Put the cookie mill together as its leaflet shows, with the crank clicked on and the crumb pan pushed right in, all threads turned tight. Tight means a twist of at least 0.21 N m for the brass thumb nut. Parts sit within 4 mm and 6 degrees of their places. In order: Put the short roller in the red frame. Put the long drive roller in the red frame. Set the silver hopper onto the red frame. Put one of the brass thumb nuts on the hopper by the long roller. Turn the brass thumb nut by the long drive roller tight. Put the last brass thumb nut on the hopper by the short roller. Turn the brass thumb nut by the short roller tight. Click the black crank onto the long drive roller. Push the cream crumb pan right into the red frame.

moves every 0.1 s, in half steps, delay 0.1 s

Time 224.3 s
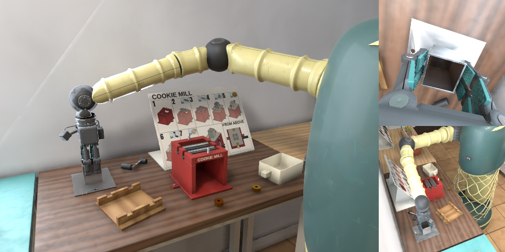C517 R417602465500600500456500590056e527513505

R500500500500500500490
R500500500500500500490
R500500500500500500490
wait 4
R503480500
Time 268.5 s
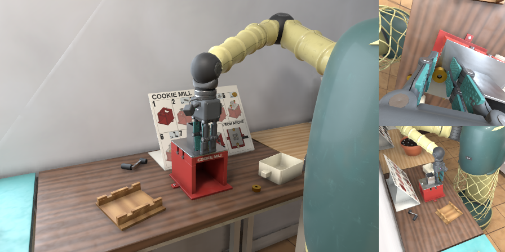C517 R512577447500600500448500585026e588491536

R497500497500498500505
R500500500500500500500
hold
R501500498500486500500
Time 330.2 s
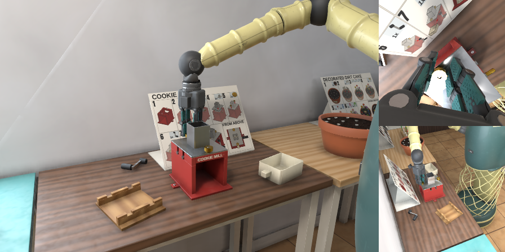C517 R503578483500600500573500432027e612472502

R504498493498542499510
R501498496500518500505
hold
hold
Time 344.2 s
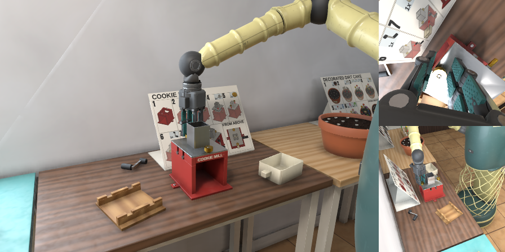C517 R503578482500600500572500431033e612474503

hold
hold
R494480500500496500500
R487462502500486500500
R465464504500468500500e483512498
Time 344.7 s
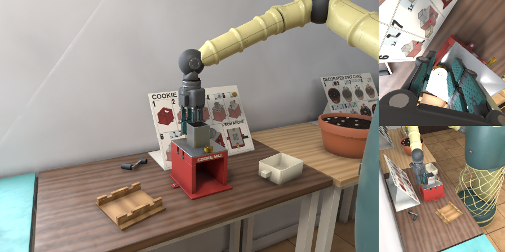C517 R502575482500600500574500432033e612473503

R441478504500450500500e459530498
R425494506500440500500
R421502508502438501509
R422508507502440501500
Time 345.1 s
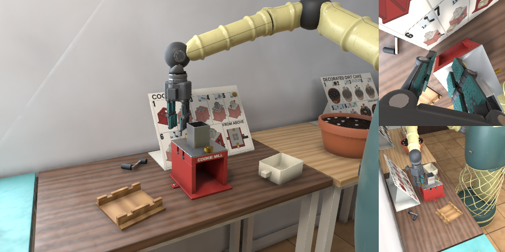C517 R489571484501600499594499465033e605478502

R424510505502440501500
R424516505502440501500
R422520507502440501500
R424522508502440501500
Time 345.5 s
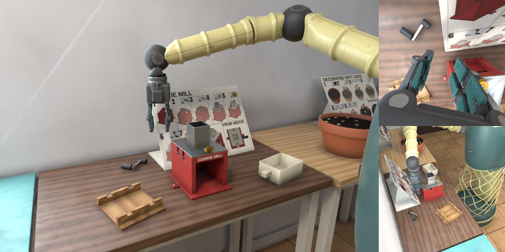C517 R472573485501600500599499511042e590488499

R427526508502440501500
R428532506502440501500
R431536506500440503500
R434540506500440503500
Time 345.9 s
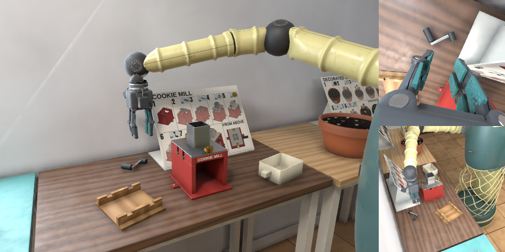C517 R453581486501600499581500559042e572503492

R441546507503440503500
R449556503503440503500
R458562503502442501500
R473562503502454501500
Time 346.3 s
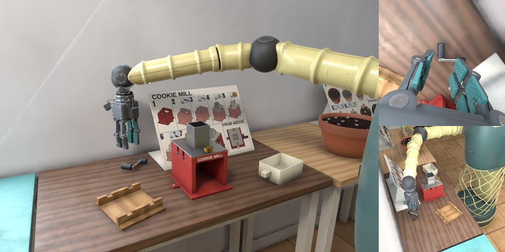C517 R442592487501600499546500589042e561515485

R487552502502470501500
R497530500502484501500
hold
hold
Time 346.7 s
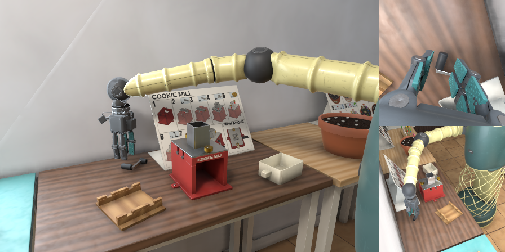C517 R440599488501600499532500595042e559520483

hold
R501518498
R503536497
R501546498
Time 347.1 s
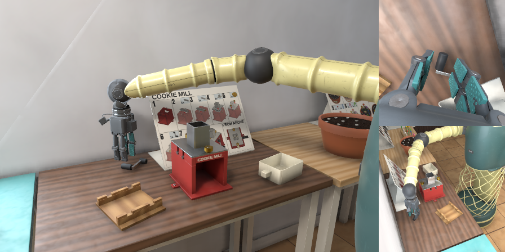C517 R441603487501600500533500594042e559522484

R500544500
R501536498
R501524498
R500512500
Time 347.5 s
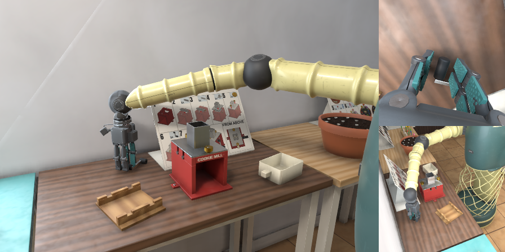C517 R441611487501600500533500594042e558527484

hold
hold
R500498500500498500489
hold
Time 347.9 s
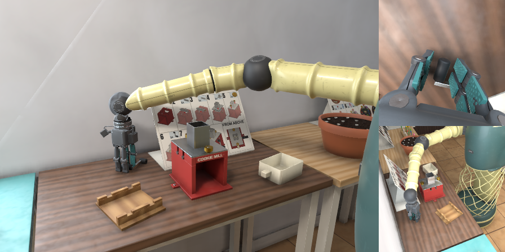C517 R441612487500600500533500595042e558527484

R500500500
hold
R500500500500502500469
hold
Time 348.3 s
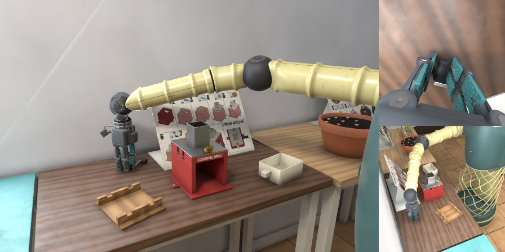C517 R441612487500600500532500595027e558527484

hold
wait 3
R501490498
R501476498500504500500
R503450500500516500500
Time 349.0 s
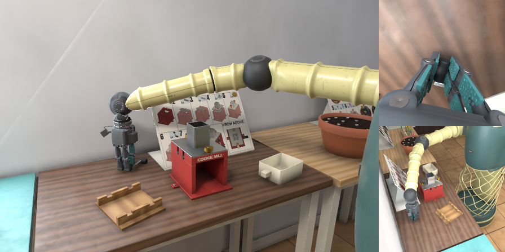C517 R441611487500600500533500594020e558527484

R506426500500530500500
R516404500500542500500
R526386501500552500500
R541384502497554500500
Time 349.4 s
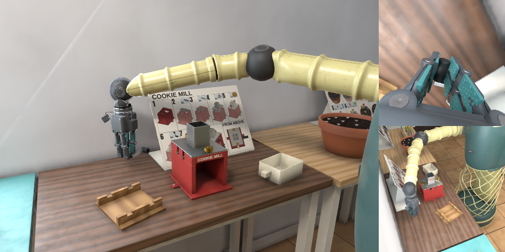C517 R443596488500600500552500585020e562517486

R556388503497556500500
R573396505498556499500
R584410504498554499500
R597424505497556497500
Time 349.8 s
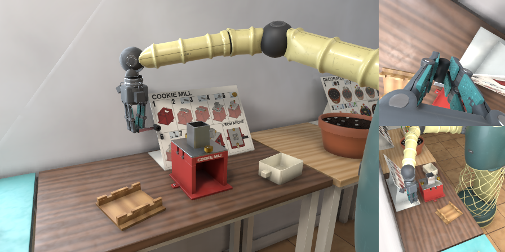C517 R455572489499600500583501556020e575498493

R608436507497556497500
R615452508498556499500
R621466508498556499500
R624480507497556497500
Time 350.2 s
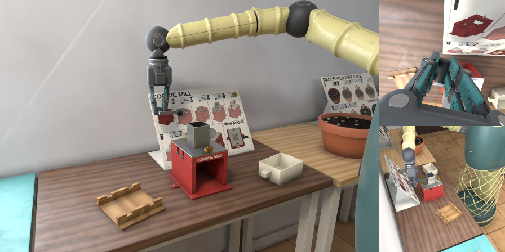C517 R481557491498600501599502511020e604480503

R624494507497556497500
R624506507497556497500
R622518506497556497500
R621532505498556496500
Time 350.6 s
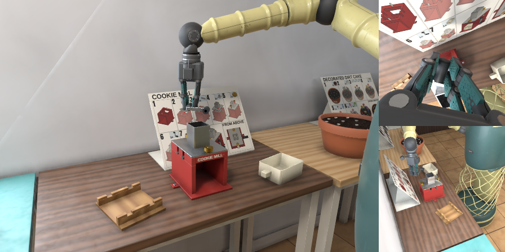C517 R508556493498600501595502468020e629472507

R616544504500556497500e597496513
R609562503498556499500
R595576504498554499500
R572590499498554499500
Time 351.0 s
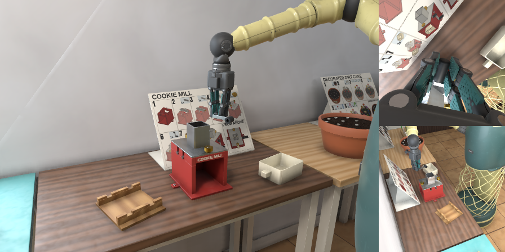C517 R530565494499600501576502435020e645472510

R545594494498550499500
R518574492500536497500
R498548493500522497500
R487522491500512500500
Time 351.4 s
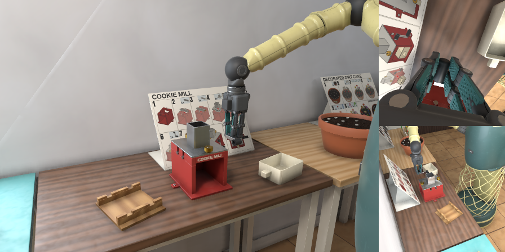C517 R541585493500600501547500412020e647475512

R484506491e485508502
R490498494
hold
hold
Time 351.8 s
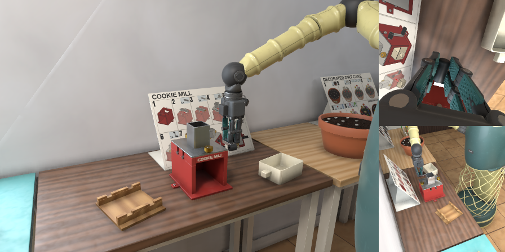C517 R539587492500600501544501410020e645476512

R491498495
R482496490500500497500
R481496489
R482498490
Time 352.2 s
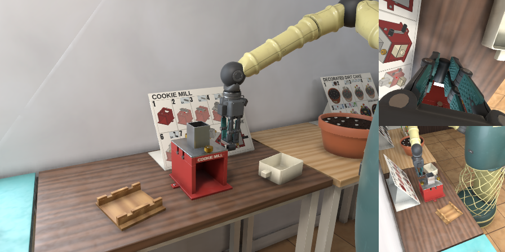C517 R537587491501600501544500410020e643476511

R485500492
R485500492
R490500494
R495498496
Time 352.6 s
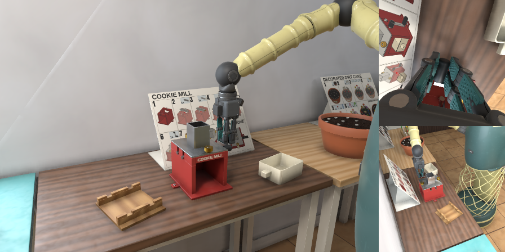C517 R533587489501600501544500410020e638475511

hold
hold
R493498496
R485498492
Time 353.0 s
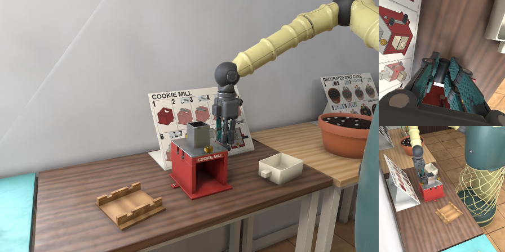C517 R533587489501600501544500410020e638475511

R484498491
R485498492
R488498492
R491498495
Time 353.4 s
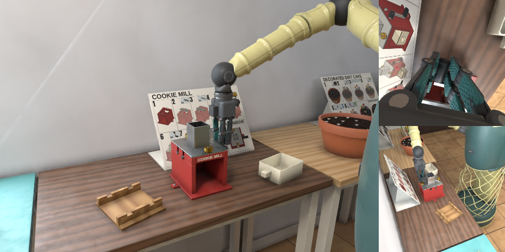C517 R529587487501600501544500410020e634475510

R493498496
R495498496
R500498497
R503496500
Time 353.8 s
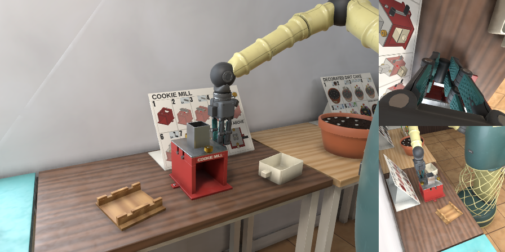C517 R529587487501600501544500410020e634475510

R507496501
R510498504
hold
hold
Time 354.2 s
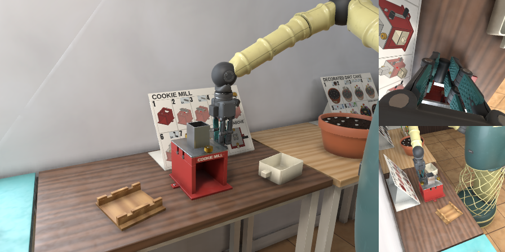C517 R530587487501600501544501410020e635475510

hold
R498498499
R494498498500498500515
hold
R497500497
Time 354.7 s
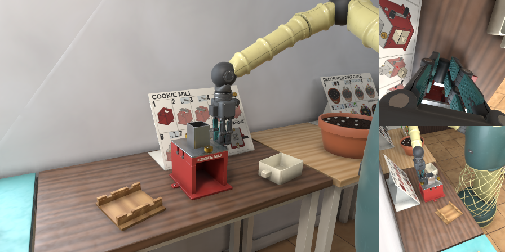C517 R530587487501600501544501410027e634475510

hold
hold
hold
hold
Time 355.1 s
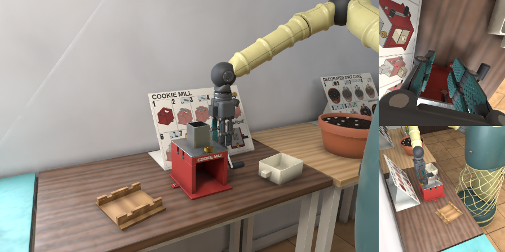C517 R530587487501600501544500410036e634475510

hold
hold
hold
hold
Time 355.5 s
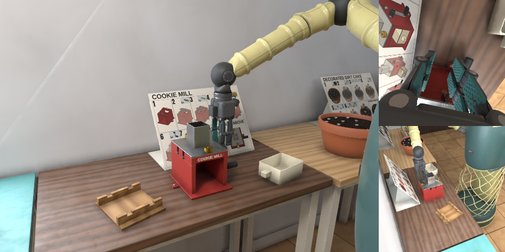C517 R529587487501600501544500410036e634475510

hold
hold
hold
hold
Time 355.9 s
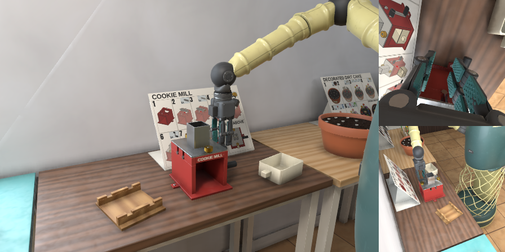C517 R529587487501600501544500410036e634475510

hold
hold
R498482499500494500500
R500464497499486502500
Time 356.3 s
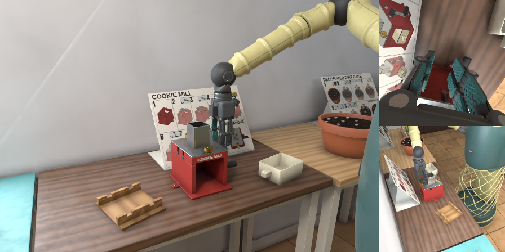C517 R529587487501600501545500411036e634475510

R504462495499468504500
R509470492498450506500
R512476489496444505500e536522516
R517482483495442503508
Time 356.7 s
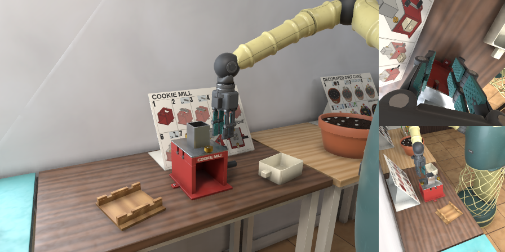C517 R531578485498600499573501431036e642476511

R520490480495442503500
R520494477495442503500
R523498477493442502500
R523500477493442502500
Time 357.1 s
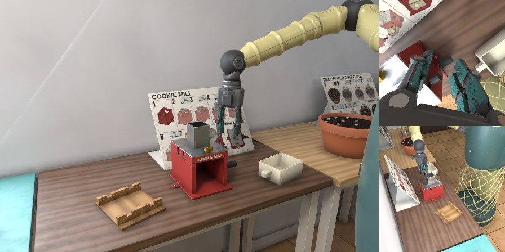C517 R536577481497600493595500470044e648481514

R523502477493442502500
R523504477493442502500e514532512
R524506479493442499500e511532512
R523508480493442499500
